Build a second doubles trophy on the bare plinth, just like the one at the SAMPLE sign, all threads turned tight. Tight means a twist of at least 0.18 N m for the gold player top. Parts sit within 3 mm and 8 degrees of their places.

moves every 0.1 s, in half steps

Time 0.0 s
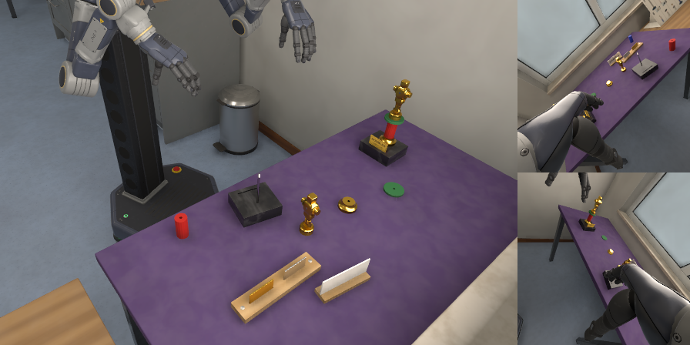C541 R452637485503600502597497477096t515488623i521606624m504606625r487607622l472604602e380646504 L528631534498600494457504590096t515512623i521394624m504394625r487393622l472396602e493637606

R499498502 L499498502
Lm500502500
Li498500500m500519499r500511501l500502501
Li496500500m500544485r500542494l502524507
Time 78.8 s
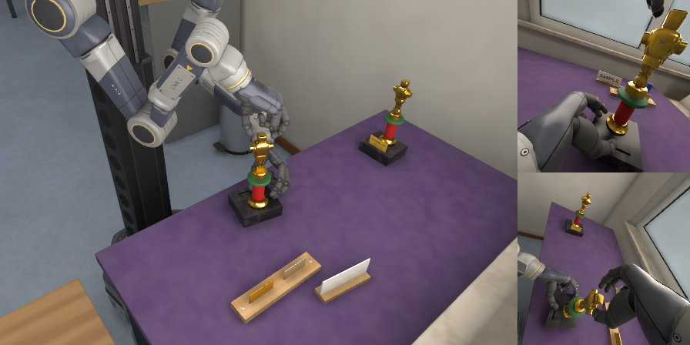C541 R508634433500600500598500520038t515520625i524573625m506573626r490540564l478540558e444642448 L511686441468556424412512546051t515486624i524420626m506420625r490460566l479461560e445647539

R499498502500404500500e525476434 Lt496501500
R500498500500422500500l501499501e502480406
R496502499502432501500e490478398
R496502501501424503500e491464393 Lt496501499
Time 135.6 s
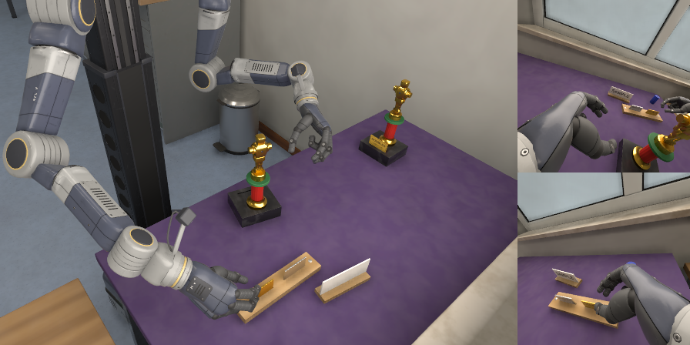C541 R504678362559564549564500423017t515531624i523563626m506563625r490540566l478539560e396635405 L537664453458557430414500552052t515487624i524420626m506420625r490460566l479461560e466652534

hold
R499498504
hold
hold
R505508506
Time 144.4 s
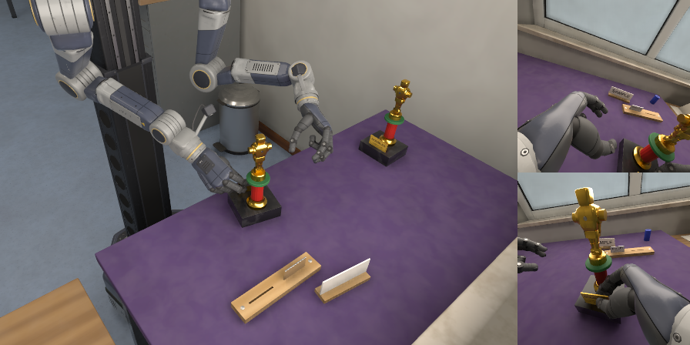C541 R499682442565572525541495409000t515540624i523553625m507553625r490543556l478541551e387639491 L537664454458557430414500552052t515487624i524420626m506420625r490460566l479461560e467653534

R497504501501500496500
R500506500502500492500
R498506499505500491500
R494506498505500489500
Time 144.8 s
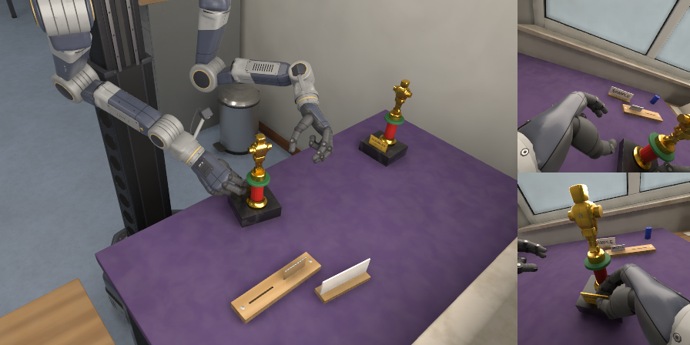C541 R499683442569567527541495409000t515540624i523553625m507553625r490543556l478541551e385640489 L537664454458557430414500552052t515487624i524420626m506420625r490460566l479461560e467653534

R494508498505500489500
R494510498503500490500
R496508499502500494500
R498504499
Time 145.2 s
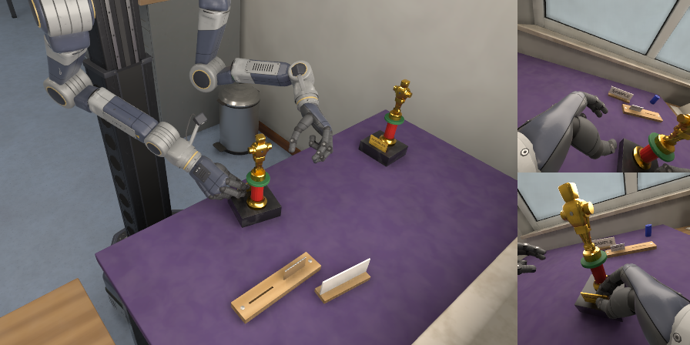C541 R498685441573562529540495409000t516540624i523553625m507553625r490543556l478541551e381641484 L537664454458557430414500552052t515487624i524420626m506420625r490460566l479461560e467653534

hold
R497502501
hold
Rt500513496i499494498
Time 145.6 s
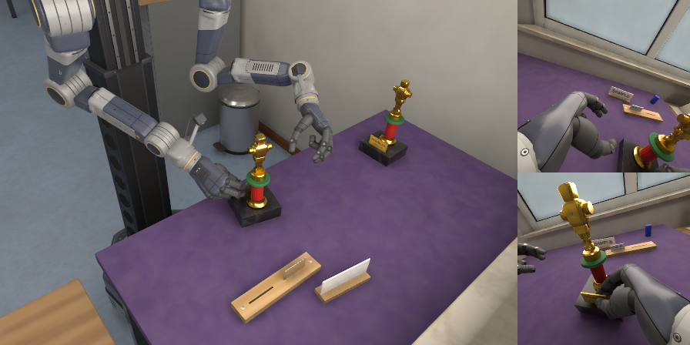C541 R498685441573562529540495409000t516540624i523553625m507553625r490543556l478541551e381641484 L537664454458557430414500552052t515487624i524420626m506420625r490460566l479461560e467653534

Rt500510497i499496498m499496498
Rt500503499i500498499m500499499
Rt500499500i500501500m500501500
Rt500498500i500502500m500502500
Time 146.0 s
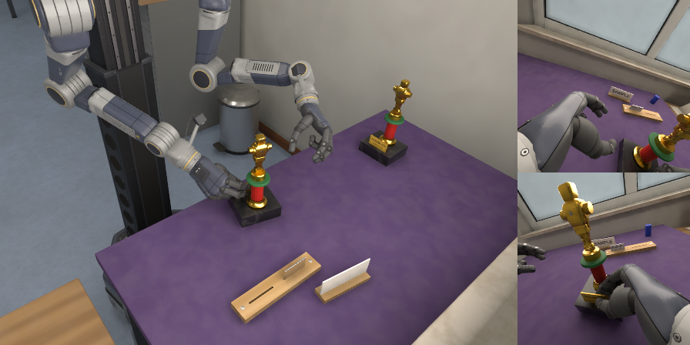C541 R498685441573563529540495409001t516538624i523555625m507554625r490543556l478541551e381641484 L537664454458557430414500552052t515487624i524420626m506420625r490460566l479461560e467653534

Rt500497500i500503500m500503500
Rt500496500i500504500m500504500
Rt500496500i500504500m500505500r500498504l500500503
Rm500504500r500499503l500499503
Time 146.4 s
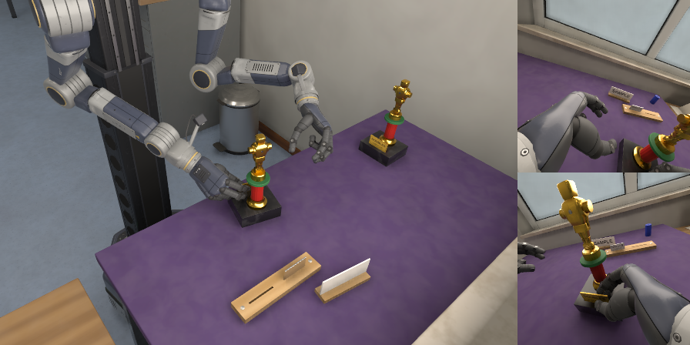C541 R498685441573563529540495409010t516534624i523559625m507559625r490542558l478541552e381641484 L537664454458557430414500552052t515487624i524420626m506420625r490460566l479461560e467653534

Rt499498500i500502500r500498506l501498506
Rr500499504l500499504
R496496499l500500503
R480486492r500500502l500500502
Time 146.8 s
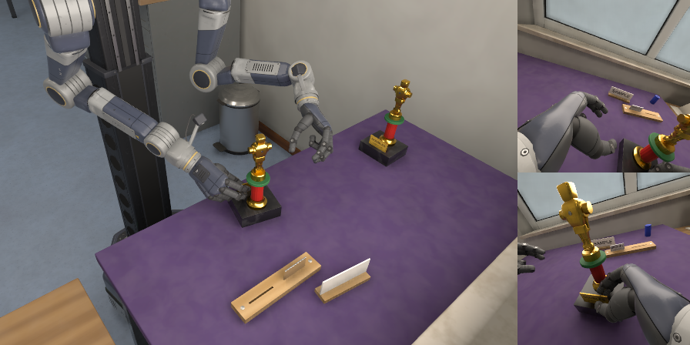C541 R497685441573563529540495409013t515533624i523561625m507561625r490540562l478540557e381641484 L537664454458557430414500552052t515487624i524420626m506420625r490460566l479461560e467653534

R461474484r500500502
R448462480r500500502
R441456480r500500502l500500501
R440452484r500500502
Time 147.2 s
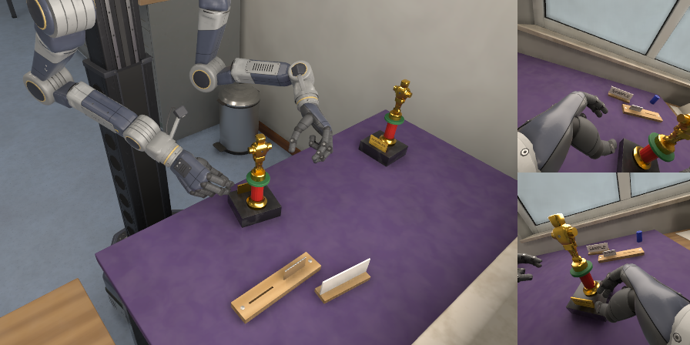C541 R486676436573563529540495409013t515533624i523561625m507561625r490540565l478540559e371637481 L537664454458557430414500552052t515487624i524420626m506420625r490460566l479461560e467653534

R443452489l501500501
R455460490
R466472494
R482486497
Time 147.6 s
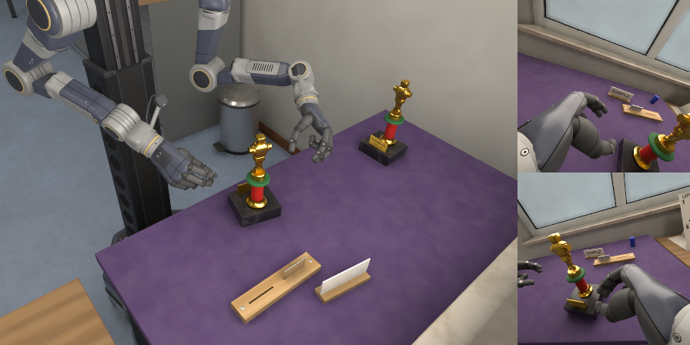C541 R477668434573563529540495409013t515533624i523561625m507561625r490540566l479540559e361631480 L537664454458557430414500552052t515487624i524420626m506420625r490460566l479461560e467653534

hold
R499500502
hold
hold
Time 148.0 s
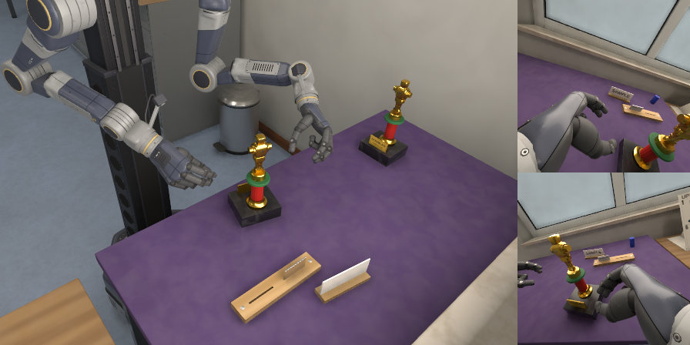C541 R477668434573563529540495409013t515533624i523561625m507561625r490540566l479540559e360630480 L537664454458557430414500552052t515487624i524420626m506420625r490460566l479461560e467653534

hold
hold
hold
hold
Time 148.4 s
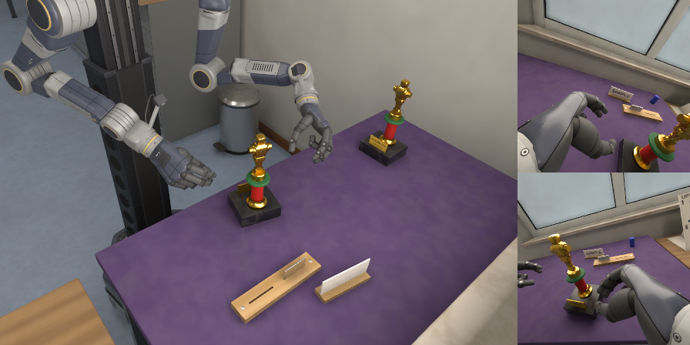C541 R477668434573563529540495409013t515533624i523561625m507561625r490540566l479540559e360630480 L537664454458557430414500552052t515487624i524420626m506420625r490460566l479461560e467653534

done
